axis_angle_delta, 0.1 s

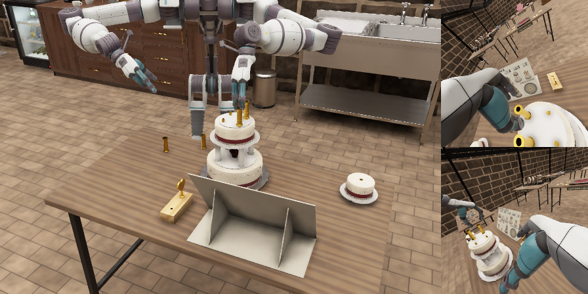R 585 -207 1157, -11 71 -70, 99 17 1, 84, tips 22 -14 152, 22 127 154, 8 54 93. L 726 151 1143, 0 1 -100, -100 8 0, 60, tips 21 -18 153, 30 -98 154, 5 -98 154. Base. Camera 2110 132 1750, -86 -3 -51, -3 100 -1

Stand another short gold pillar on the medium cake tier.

right position: -0.5 -0.7 0.6; rotation: 0.22 0.65 0.73 0.4; gripper: 8.4; thumb: 0.0 0.0 0.0; index: 0.0 0.2 -0.1; middle: 0.0 0.0 0.1
left position: 0.1 0.0 3.0; rotation: 0.64 0.58 0.51 0.2; gripper: 6.2; thumb: 0.0 0.1 0.0; index: 0.0 -0.1 0.0; middle: 0.0 -0.1 0.0
base: 0.0 0.0 0.0
